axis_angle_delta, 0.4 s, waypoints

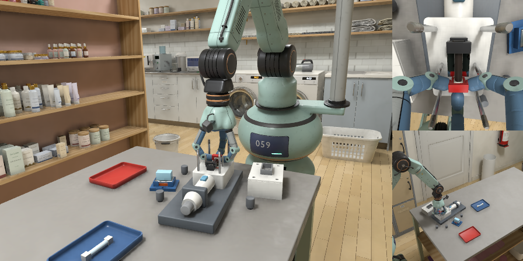R 437 -30 862, 0 0 -100, -36 -93 0, 15, tips 0 -19 132, 17 12 132, -6 3 127. Base. Camera 1120 284 1145, -84 -47 -26, -48 88 -3

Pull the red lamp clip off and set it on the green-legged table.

position: 0.0 -0.1 1.0; rotation: 0.06 -0.72 -0.69 0.1; gripper: 0.0; thumb: 0.0 1.0 -0.6; index: -1.3 -1.1 -1.0; middle: 0.2 -0.2 -0.2
base: 0.0 0.0 0.0
